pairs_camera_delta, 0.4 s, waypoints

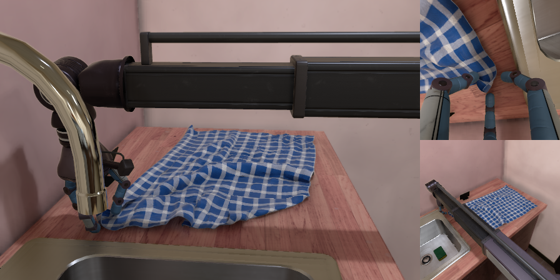R -201 134 727, 9 89 44, -85 30 -44, 45, tips 0 -30 146, 26 15 147, -26 15 147. Camera 369, -1 -95 -30

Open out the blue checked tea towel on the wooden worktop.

position x=+0 y=-5 z=-1 rotation rx=-0.1 ry=+0.9 rz=+0.2 grip=+2 thumb thumb_x=+0 thumb_y=-1 thumb_z=+0 index index_x=+1 index_y=+1 index_z=+0 middle middle_x=-1 middle_y=+1 middle_z=+0
